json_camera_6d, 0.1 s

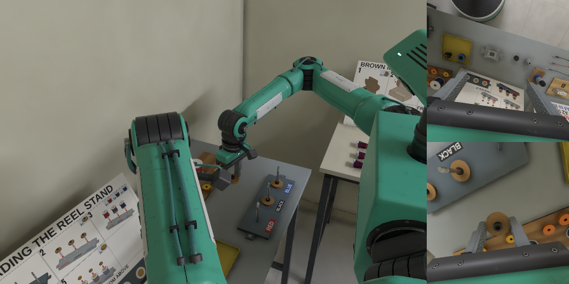R 64 117 1149, 2 83 55, -68 42 -60, 43. L -70 168 614, 4 83 55, -37 52 -77, 110. Base. Camera 1644, -3 -83 -55
{"right": {"position": [0.064, 0.117, 1.149], "rotation": [0.731, 0.363, -0.577, -0.682, 0.418, -0.601], "gripper": 0.043}, "left": {"position": [-0.070, 0.168, 0.614], "rotation": [0.928, 0.177, -0.329, -0.372, 0.523, -0.767], "gripper": 0.110}, "base": [0.000, 0.000, 0.000]}

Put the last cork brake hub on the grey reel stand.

{"right": {"position": [0.086, 0.130, 1.116], "rotation": [0.828, 0.285, -0.483, -0.560, 0.468, -0.683], "gripper": 0.030}, "left": {"position": [-0.070, 0.167, 0.614], "rotation": [0.928, 0.178, -0.328, -0.372, 0.522, -0.767], "gripper": 0.110}, "base": [0.000, 0.000, 0.000]}
